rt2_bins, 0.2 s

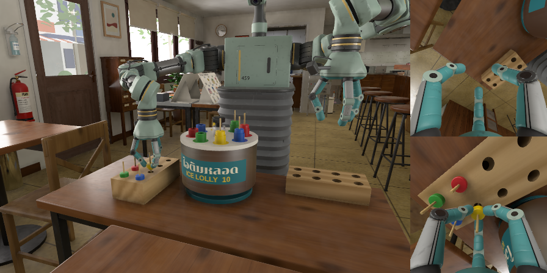R 522 -294 820, 0 0 -100, -36 93 0, 21, tips 0 -19 144, 15 9 143, -16 9 143. L 580 240 1008, 0 0 -100, -39 -92 0, 56, tips 0 36 147, 31 -18 147, -31 -18 147. Base. Camera 1276 107 1129, -93 -26 -25, -27 96 -1

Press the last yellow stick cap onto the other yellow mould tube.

0 127 129 167 128 128 128 244 128 128 128 128 128 128 129 127 128 128 128 128 128 128 128 154 128 128 128 128 128 128 128 128 128 128 128 128
